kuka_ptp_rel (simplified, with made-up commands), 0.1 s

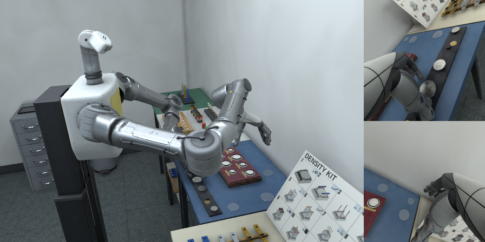R joints 72 50 -52 103 -125 87 -119, 647 -116 273, 0 0 -100, 100 0 0, 104, tips 9 -10 133, 25 112 135, 7 113 135, -11 113 131. L joints 46 42 -92 131 4 -75 84, 437 25 27, 1 -5 -100, -89 46 -3, 29, tips 15 -19 122, 16 -82 124, 7 -47 80, -11 -43 71. Torso joints 775. Base. Camera 335 -1167 851, 4 91 -40, 100 -7 -6

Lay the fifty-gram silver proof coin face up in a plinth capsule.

L: PTP_REL {A1 -0.15, A2 -0.09, A3 -0.05, A4 -0.24, A5 -0.16, A6 0.15, A7 -0.01}
L: GRIP(28.5)
